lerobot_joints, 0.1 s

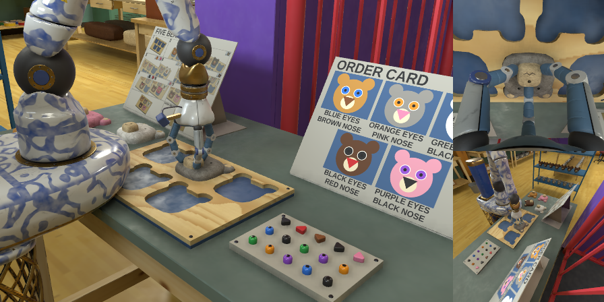R joints 32 18 7 139 -3 24 -84, 327 -123 54, -1 2 -100, 47 88 1, 37, tips 0 -27 146, 25 15 147, -21 12 146. Torso joints 580. Base. Camera -309 -895 488, 64 67 -38, 72 -69 0
{"j1.pos": 31.5, "j2.pos": 18.0, "j3.pos": 6.7, "j4.pos": 138.9, "j5.pos": -3.4, "j6.pos": 24.3, "j7.pos": -83.9, "grip.pos": 26, "thumb_x.pos": 0.0, "thumb_y.pos": -26.6, "thumb_z.pos": 146.5, "index_x.pos": 25.2, "index_y.pos": 14.8, "index_z.pos": 146.6, "middle_x.pos": -20.6, "middle_y.pos": 12.3, "middle_z.pos": 145.8, "t1.pos": 579.6, "forward.pos": 0.0, "left.pos": 0.0, "turn_left.pos": 0.0}

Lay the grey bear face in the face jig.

{"j1.pos": 31.3, "j2.pos": 19.0, "j3.pos": 6.5, "j4.pos": 139.1, "j5.pos": -3.6, "j6.pos": 23.1, "j7.pos": -83.7, "grip.pos": 15, "thumb_x.pos": 0.0, "thumb_y.pos": -12.0, "thumb_z.pos": 141.1, "index_x.pos": 6.0, "index_y.pos": 1.3, "index_z.pos": 137.5, "middle_x.pos": -4.5, "middle_y.pos": 5.1, "middle_z.pos": 138.6, "t1.pos": 579.6, "forward.pos": 0.0, "left.pos": 0.0, "turn_left.pos": 0.0}
